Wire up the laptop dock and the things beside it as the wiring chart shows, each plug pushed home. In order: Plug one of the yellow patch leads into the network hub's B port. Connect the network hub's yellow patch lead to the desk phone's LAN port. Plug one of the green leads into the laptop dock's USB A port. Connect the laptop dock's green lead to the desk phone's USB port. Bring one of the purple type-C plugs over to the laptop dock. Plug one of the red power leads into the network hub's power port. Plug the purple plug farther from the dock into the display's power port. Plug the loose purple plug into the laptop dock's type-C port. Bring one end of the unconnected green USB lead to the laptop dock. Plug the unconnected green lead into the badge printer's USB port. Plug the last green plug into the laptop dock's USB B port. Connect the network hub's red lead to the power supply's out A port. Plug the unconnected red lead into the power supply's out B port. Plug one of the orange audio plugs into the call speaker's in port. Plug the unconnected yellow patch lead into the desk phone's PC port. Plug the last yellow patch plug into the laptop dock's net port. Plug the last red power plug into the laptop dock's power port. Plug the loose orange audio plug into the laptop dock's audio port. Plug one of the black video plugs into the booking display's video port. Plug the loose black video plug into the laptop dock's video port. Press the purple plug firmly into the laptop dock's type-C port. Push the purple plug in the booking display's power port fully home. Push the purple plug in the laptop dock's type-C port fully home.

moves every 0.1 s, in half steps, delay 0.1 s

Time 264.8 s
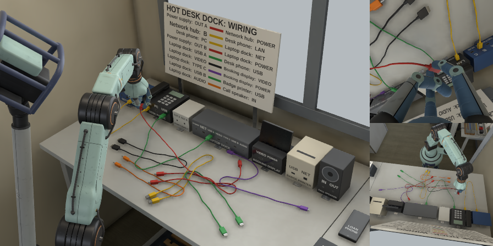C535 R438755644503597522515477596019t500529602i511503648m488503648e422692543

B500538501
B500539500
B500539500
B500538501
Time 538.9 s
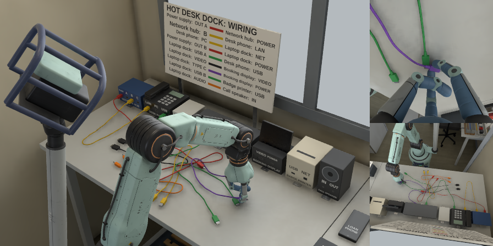C535 R527785540502600496598497478020t500529602i512503650m489506648e466684495

R497508499
R500508500
hold
hold
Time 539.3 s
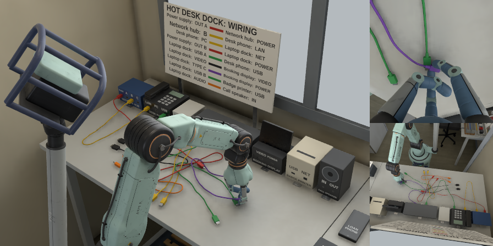C535 R527786540502600499598498480019t500528602i512503650m489506648e465683494

hold
Ri503502500m492505500
Ri504503500m488507499
Ri505503500
Ri503502500m492504500
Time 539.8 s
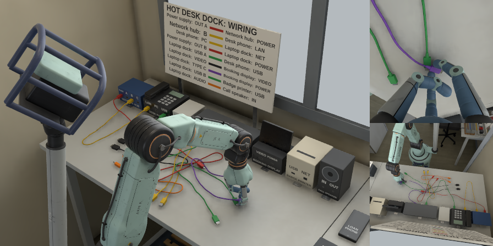C535 R527786540502600499598498480027t500529602i515505650m482510647e465683494

R500500500500498500500i500501498m501499500
Ri498501498m505498500
Ri499502498m505497500
hold
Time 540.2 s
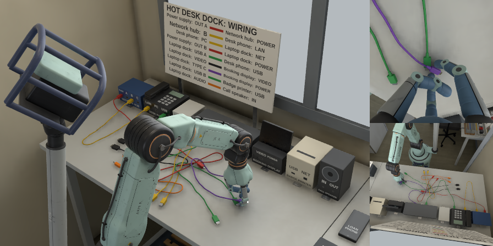C535 R527786540502600499598498481028t500529602i515507648m481511647e465683494

Ri500501499m502499500
hold
hold
hold
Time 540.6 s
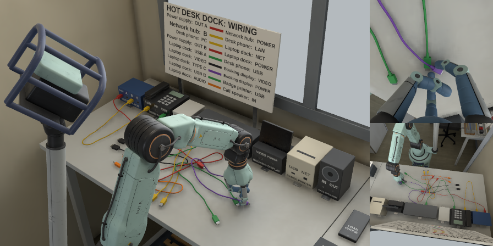C535 R527786540502600499598498481027t500528602i515508647m483509647e465683494

hold
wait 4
Ri502501500m502499500
hold
hold
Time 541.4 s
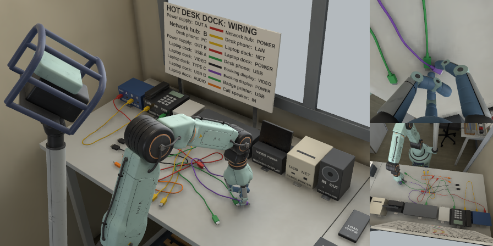C535 R527786540502600499598498481027t500528602i515509647m484509647e465683494

hold
hold
hold
hold
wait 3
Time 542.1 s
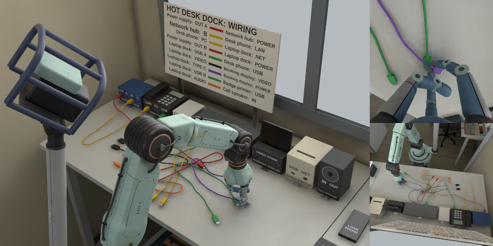C535 R527786540502600499598498481027t500528602i517509647m485508647e465683494

R503500501491512501500
R506500499483522503500
R507502500481522504500
R507502500481522504500
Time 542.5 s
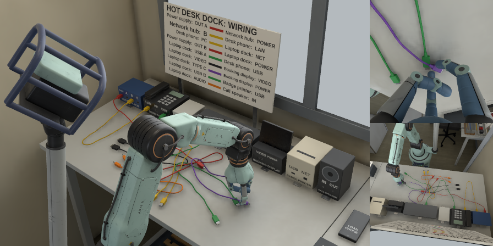C535 R527786540500600491596497471027t500529602i517509647m485508647e466684496

R504506500488514503500
R502508499
R500506500
R500506500
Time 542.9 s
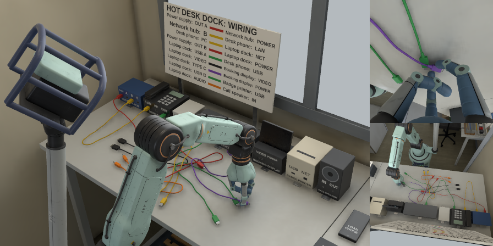C535 R528787539498599484593496463027t500528602i517509647m485508647e470687499

hold
hold
hold
hold
hold
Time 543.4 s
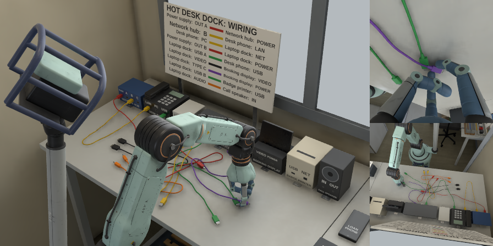C535 R528788539498599484593496463027t500528602i517509647m485508647e470687499

hold
R500500500502500499500
R499502498505498497500
hold
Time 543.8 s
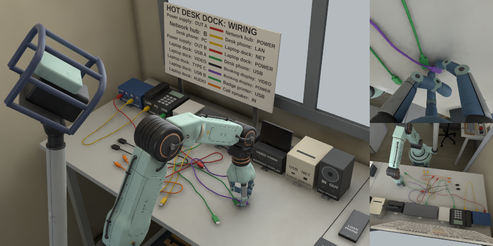C535 R528788540498599485593496464027t500529602i517509647m485508647e470687499

hold
hold
hold
Ri492496500m508496500
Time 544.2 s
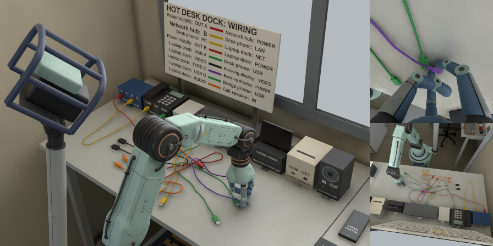C535 R528788539499599486593496464026t500528602i516509647m485508647e469687499

hold
Ri492496499m507496499
R500500500i489495497m511495496
Ri485493495m516494493
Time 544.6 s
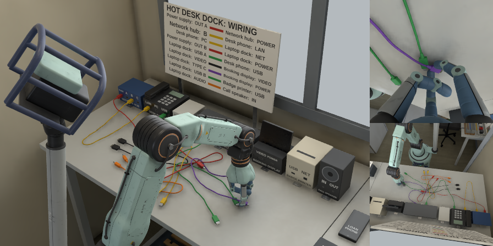C535 R528788539499599486593496464021t500529602i513506648m488505649e469687498

Ri482493493m520494491
Ri480494491m524495488
Ri478496488m527496485
R500502500i477499487m529499484
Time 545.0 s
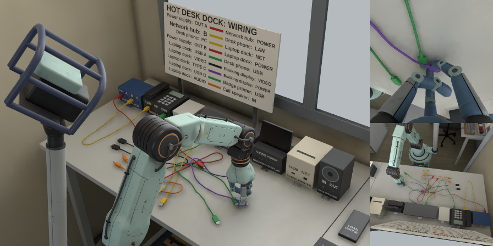C535 R528788539499599486593496464019t500528602i512503649m489502649e469686498

hold
hold
hold
R500496500
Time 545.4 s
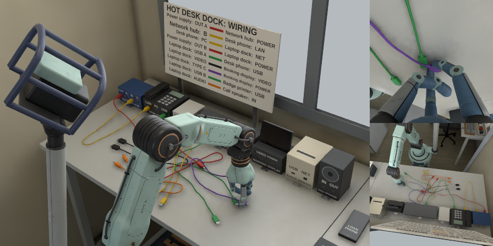C535 R528788539499599486593496464019t500528602i513504648m490503648e469687498

R500490500
R500486500
R500486500
R500492500
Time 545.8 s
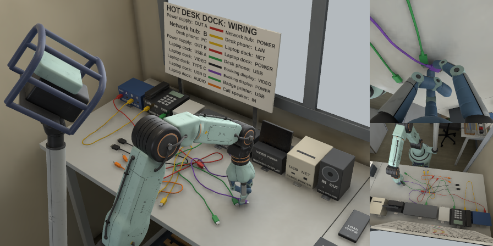C535 R528786539499599486593496464019t500529602i513504648m490504648e469686498

hold
hold
hold
hold
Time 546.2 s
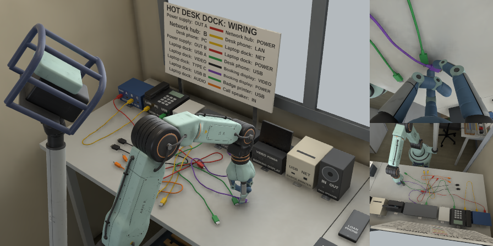C535 R528785539499599486593496464019t500528602i513504648m490504648e468686498

hold
R502494499
R504486502
R509480508
R516478516500498500500
R524482525503484498500
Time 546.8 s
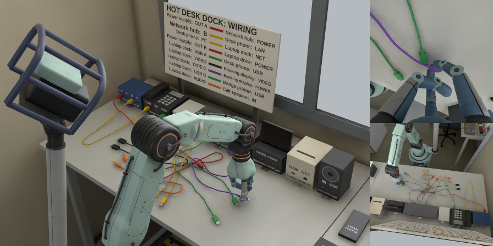C535 R529783540499599486593496464019t500529602i513504648m490504648e469686498

R531486533506470494500
R531492533507456492500
R529496530509448492500
R526498529512444493500
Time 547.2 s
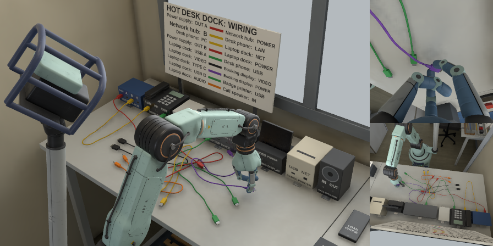C535 R535780546505599490599494484019t500528602i513504648m490504648e470687500

R525500527514442492500
R524502525514442492500
R523502524515442494500
R524502525515444498500
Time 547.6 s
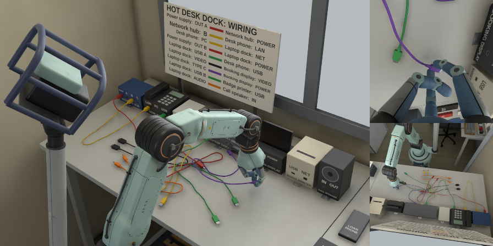C535 R541779553512599504596488527019t500529602i513505648m490504648e471687499

R525502527515444498500
R528504532515446498500
R528506537512452500500
R528506539508468502500
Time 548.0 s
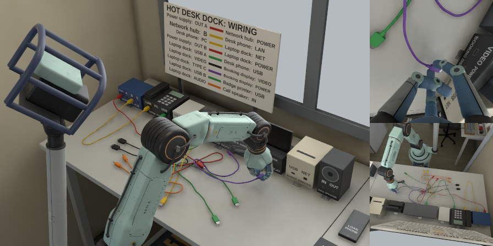C535 R547780560508598519576481562019t500529602i513505648m490504648e475690500

R526506540505486501500
R523506535
R519504528502498499500
R514502520
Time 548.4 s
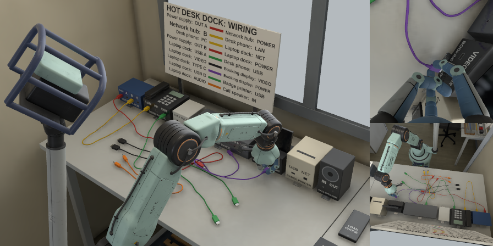C535 R553781568504597524566479572019t500528602i513505648m490504648e482696505

R508500509
R504500502
hold
R500500500
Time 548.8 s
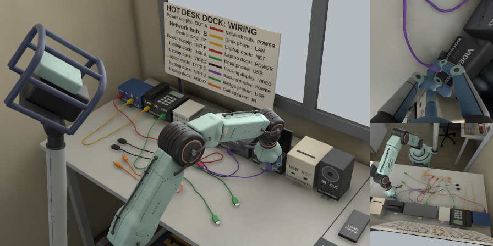C535 R555782571504597525566479572019t500529602i513505648m490504648e484699506

hold
hold
R502500503
R504500507
R507500508
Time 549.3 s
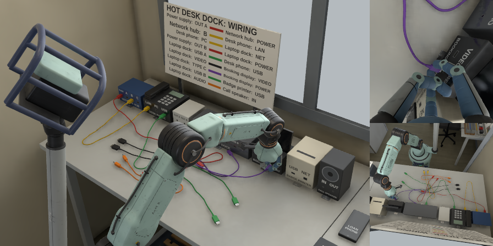C535 R555782571504597525566479572019t500528602i513505648m490504648e484699507

R506500506
R505500504
R503500505
hold
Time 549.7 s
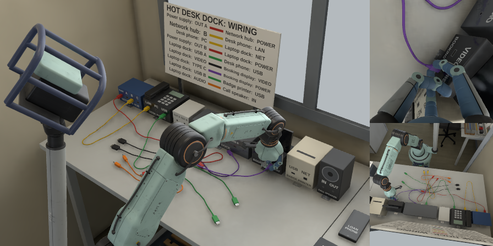C535 R556782573504597525566479572019t500529602i513504648m490504648e485700508

hold
hold
hold
hold
hold
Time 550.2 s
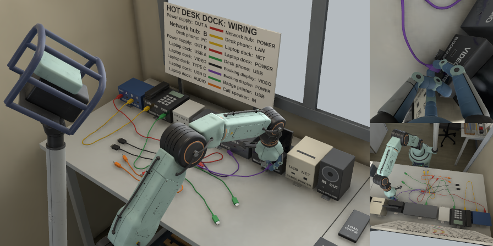C535 R556782573504597525566479572019t500528602i513504648m490503648e485701508

hold
R503498501502498499500
R505500501502494499500
R505500501501494497500
R504500502502496496500
R502500503
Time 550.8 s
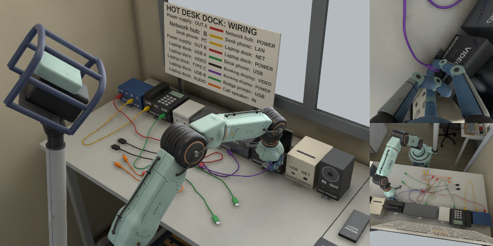C535 R557782573504597525563478574019t500529602i514504648m491503648e486701508

R502500503503504498500
R500500504503506498500
R500500504503506498500
R501502506503508498500
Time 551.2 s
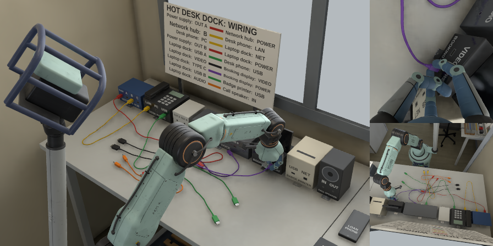C535 R556781573506596527564475573018t500528602i514503648m491502647e485699507

hold
R502500503501500497500
R505500501501496497500
R505500501502494499500
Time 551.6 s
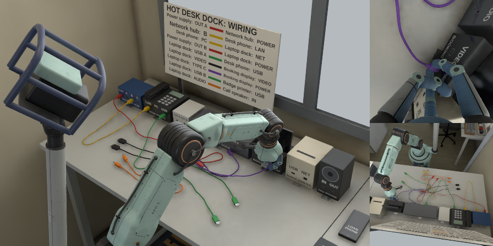C535 R556782573508596528566474571018t500529602i514503648m491501647e484699507

R505500501500494500500
hold
hold
R502502503502502499500
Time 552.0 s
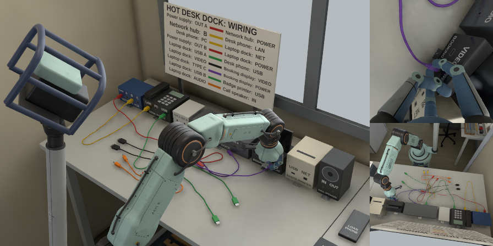C535 R557782573507596528563474573018t500529602i514502648m491501647e484699507

hold
hold
hold
R505500504500498500500
